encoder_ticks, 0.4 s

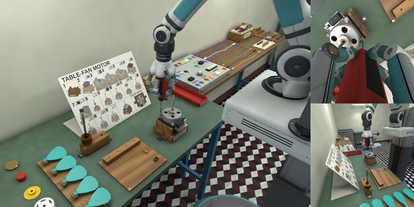R joints -20 22 122 0 37 22, 472 147 221, -1 -1 -100, 100 -4 -1, 41, tips 0 -27 146, 25 -8 146, 15 22 146, -18 26 146, -27 -8 146. Torso joints 798. Base. Camera -83 823 761, 54 -62 -57, -73 -68 4
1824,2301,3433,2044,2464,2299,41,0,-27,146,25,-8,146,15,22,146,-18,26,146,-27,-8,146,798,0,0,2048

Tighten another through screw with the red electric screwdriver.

1827,2290,3434,2046,2473,2295,26,0,4,127,-13,5,116,-8,-10,117,3,-9,119,13,-1,118,798,0,0,2048
